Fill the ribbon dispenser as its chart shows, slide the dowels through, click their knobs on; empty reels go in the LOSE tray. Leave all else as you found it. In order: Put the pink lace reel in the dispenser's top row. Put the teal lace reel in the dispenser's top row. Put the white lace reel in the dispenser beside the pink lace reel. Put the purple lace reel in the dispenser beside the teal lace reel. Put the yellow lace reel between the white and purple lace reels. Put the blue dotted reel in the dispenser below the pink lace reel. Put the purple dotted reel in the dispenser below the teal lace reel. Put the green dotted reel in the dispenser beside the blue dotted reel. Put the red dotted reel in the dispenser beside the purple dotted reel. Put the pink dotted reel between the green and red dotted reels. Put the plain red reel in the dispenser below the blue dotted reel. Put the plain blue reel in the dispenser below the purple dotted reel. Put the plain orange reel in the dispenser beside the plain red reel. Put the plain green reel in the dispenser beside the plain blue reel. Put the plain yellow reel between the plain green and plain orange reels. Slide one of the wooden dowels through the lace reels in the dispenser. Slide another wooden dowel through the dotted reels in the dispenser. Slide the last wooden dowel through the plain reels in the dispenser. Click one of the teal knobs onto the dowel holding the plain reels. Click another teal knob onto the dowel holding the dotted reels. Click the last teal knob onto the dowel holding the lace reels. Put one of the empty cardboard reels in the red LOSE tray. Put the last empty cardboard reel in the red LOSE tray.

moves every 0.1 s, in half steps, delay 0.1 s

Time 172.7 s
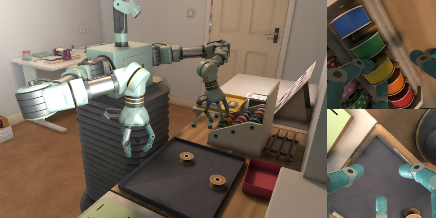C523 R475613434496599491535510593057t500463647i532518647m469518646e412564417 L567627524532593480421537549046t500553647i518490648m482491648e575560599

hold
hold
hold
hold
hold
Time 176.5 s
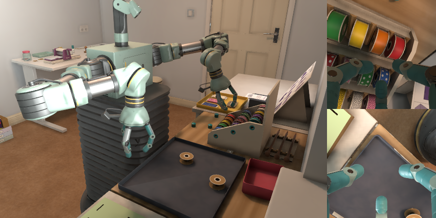C523 R475613434496599491535510593057t500463647i532518647m469518646e412564417 L576614534540591492472520594027t500525645i517490645m483490645e573551605

L547482542551582476500
L550482542551584476500
L551482544552586475500
L553480547554590474500
L554480549558594471500
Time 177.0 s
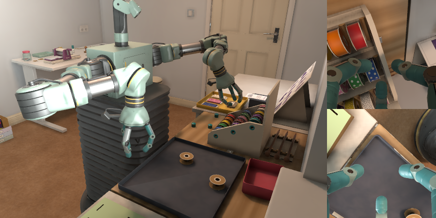C523 R475613434496599491535510593057t500463647i532518647m469518646e412564417 L586610542552586497529486595033t500525646i521488647m479488647e573554612

L557480550559596470500m499500500
L558478551559598470500
L558478551559598470500
L556480552558596471500
L554480549556592472500
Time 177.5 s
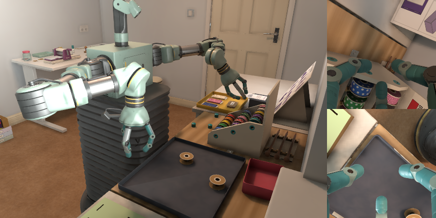C523 R475613434496599491535510593057t500463647i532518647m469518646e412564417 L598607551563577491571447547033t500525646i521488647m478488647e570561627

L550480547552586475500
L540482539543570478500
L530486529532552483500
L517490516519532488500
hold
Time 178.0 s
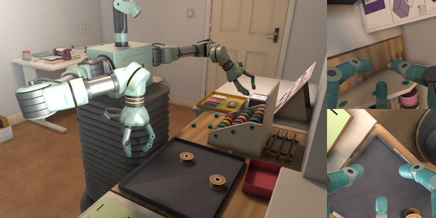C523 R475612434496599490535510593057t500463647i532518647m469518646e412564417 L607603560567571479570430486033t500525646i521488647m478488647e564566642

L502498503505508497500
hold
L498498501
L498496501500500500500
hold
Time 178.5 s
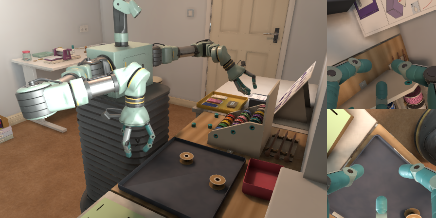C523 R475613434496599490535510593057t500463647i532518647m469518646e412564417 L609603560567571477567429477033t500525646i521488647m478488647e563567644

hold
R498492501 L497492499
R498482501e504490500 L497482499e504486495
R498468501e504476500 L498468501e502472496
R498454501e504460500 L498452501e502458496
R498442501e504448500 L498440501e502448496
R498434501e504442500 L498434501e502442496
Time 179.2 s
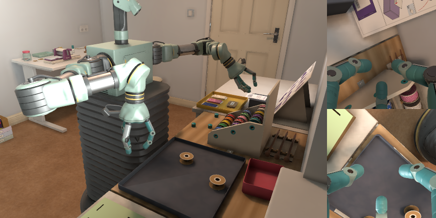C523 R475609434496599490535510593057t500463647i532518647m469518646e412560417 L609599560567571477567429478033t500525646i521488647m478488647e563563644

R498432501e504440500 L498434501e502440496
R498436501e504442500 L498438501e502440496
R498438501e504440500 L498436501e502440496
R498438501e503440501 L498438501e503440498
R498442501e503444501 L498440501e503444498
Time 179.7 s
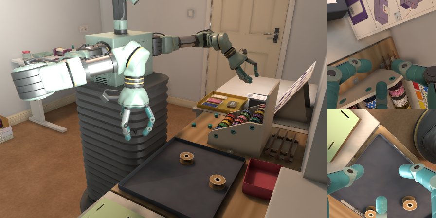C523 R475596434496599490535510593057t500463647i532518647m469518646e412548417 L609587560567571478567429478033t500525646i521488647m478488647e563551643

R498446501e503450501 L497446502e503448498
R498448501e504452500 L497448502e502452496
R498446501e504450500 L498446501e502450496
R498448501e504450500 L498448501e502450496
R498446501e504448500 L498444501e502448496
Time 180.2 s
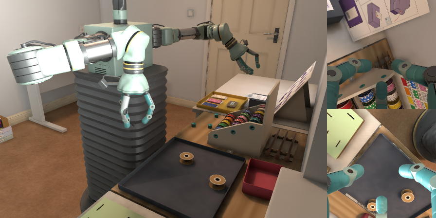C523 R475585434496599490535510593057t500463647i532518647m469518646e412538417 L609576560567571478567429478033t500525646i521488647m478488647e563540644

R498444501e504446500 L498442501e502446496
R498440501e504444500 L498440501e502442496
R498440501e504444500 L498440501e502440496
R498442501e503444501 L498442501e503442498
R497452502e502452499 L498452501e502452496
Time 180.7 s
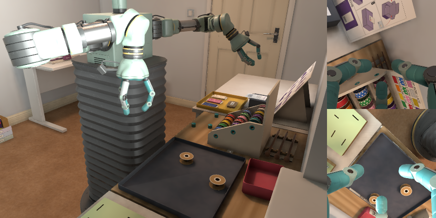C523 R475575434496599490535510593057t500463647i532518647m469518646e412527417 L609566560567571478567429477033t500525646i521488647m478488647e563529644

R497466502e502462499 L497466502e501462497
R498480501 L497480502
hold
hold
hold
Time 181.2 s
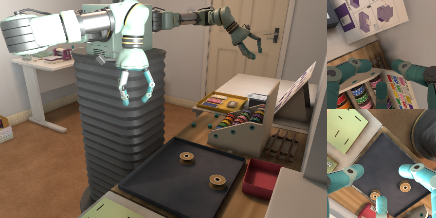C523 R475568434496599490535510593057t500463647i532518647m469518646e412520417 L609559560567571478567429478033t500525646i521488647m478488647e563522644

hold
hold
B500500503
B501501508
B501501516
R499496503 B502502524
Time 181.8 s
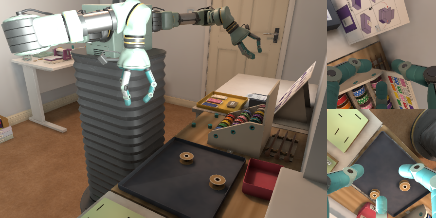C523 R477568435496599490533510594057t500463647i532518647m469518646e413520416 L608558563568571479567429479033t500525646i521488647m478488647e562522645

B503502532
B503503539
B503504545
B504504551
B505504558
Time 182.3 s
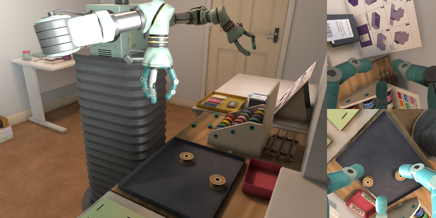C523 R496568441498599490520510597057t500463647i532518647m469518646e433520414 L609558586570571488570429488033t500525646i521488647m478488647e552522659

B505505564
B505506568
B505506572
B506506576
B506506579
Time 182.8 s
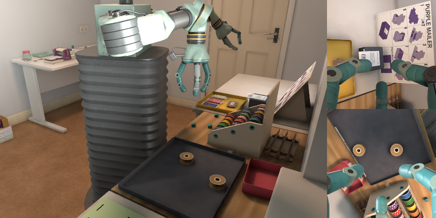C523 R528568458500599490495510599057t500463647i532518647m469518646e472520416 L600558627571571506570429506033t500525646i521488647m478488647e528522683

B506506581
B506506583
B507506584
B507507584
B506507583
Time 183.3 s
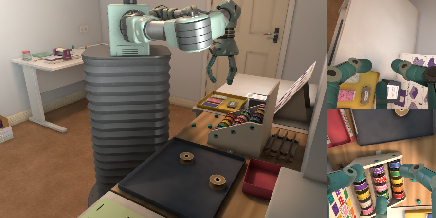C523 R559568490503599490465510593057t500463647i532518647m469518646e519520432 L576558672565571527565429527033t500525646i521488647m478488647e491522704

B506507582
B506506580
B506506577
B506506574
B505505570
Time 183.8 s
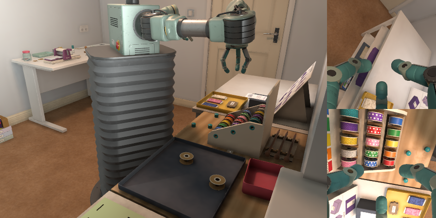C523 R579568528506599492439510578057t500463647i532518647m469518646e558520462 L541558708554571545554429545033t500525646i521488647m478488647e450522712

B505505565
B505505559
B504504553
B503503547
B503503541
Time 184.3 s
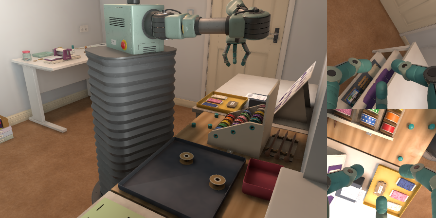C523 R586568560508599493423510563057t500463647i532518647m469518646e581520492 L508559727543571556542429557033t500525646i521488647m478488647e417522710

L500496496 B503503534
B502502526
B502501519
B501501511
hold
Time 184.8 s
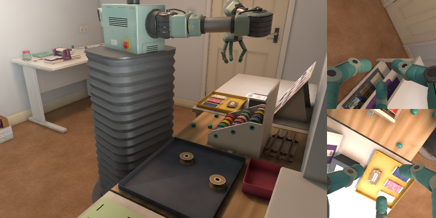C523 R586568575509599494416510554057t500463647i532518647m469518646e590520509 L492558732536571561536429561033t500525646i521488647m478488647e401522706

hold
R506496482t500502500i498499500m501499500
R516496464t500510500i495497500m508495500
R532494433t500508500m509495500
R548492402501500502500i495497500m504498500
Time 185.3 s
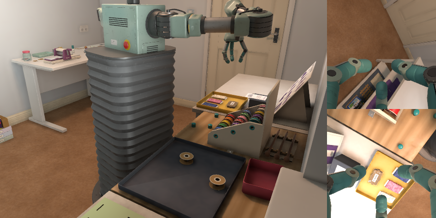C523 R588568573508599494416510554048t500469647i529517647m473516646e589520508 L491558732536571561536429561033t500525646i521488647m478488647e400522705

R561490375t500503500i495497500m503498500
R569488356501500502500t500502499i498499499
R572488347501500502500t500506498i494496498m507496498
R576488345501500502500t500502499i497498499m502499499
R577488344501500502500t500505499i493496498m506497498
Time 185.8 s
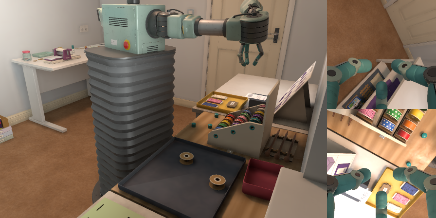C523 R599566551507600495416509554036t500474646i523514646m478513646e578522487 L491558732536571561536429561033t500525646i521488647m478488647e400522705

R577488344501500502500t500498501i501501501m498502501
R576488345
R575488343501500502500
R575488343e470506471
R572492347e482508483
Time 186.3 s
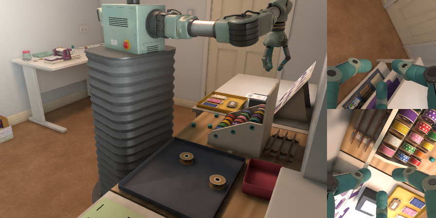C523 R617564517505600497416506554035t500474646i522513646m478513646e565522472 L491558732536571561536429561033t500525646i521488647m478488647e400522706

R563508362500500500500e491510489
R551530381e493510493
R532564412e489514490 Le504502502
R516596438
R504620460
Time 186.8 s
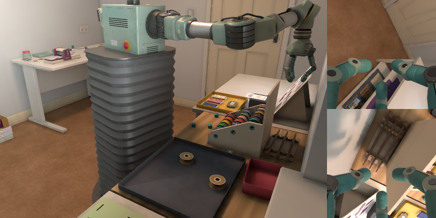C523 R628570493504600497416505554035t500474646i522513646m478513646e562524470 L492558732536571561536429561033t500525646i521488647m478488647e400522706

R497634472
R494642478500500496500
R491642482e497516499 Le504500502
R492636484500500496500
R496626486500500496500
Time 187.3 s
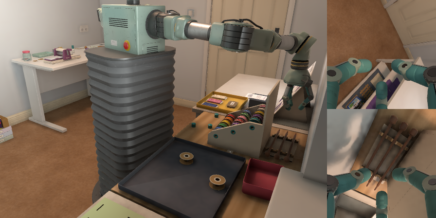C523 R628598487505600497416506555036t500474646i522513646m478513646e559527468 L491558732536571561536429561033t500525646i521488647m478488647e400522706

R498612489498500497500
R499594491498500497500
R500570493498500497500
R499546494
R498524497
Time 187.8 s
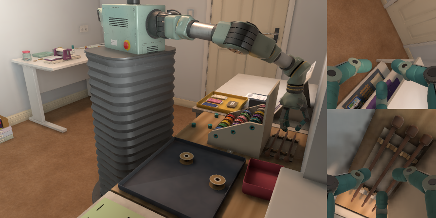C523 R628618485506600496416508554036t500474646i522513646m478513646e563528471 L492558732536571561536429561033t500525646i521488647m478488647e400522706

hold
hold
R498498501
hold
hold
hold
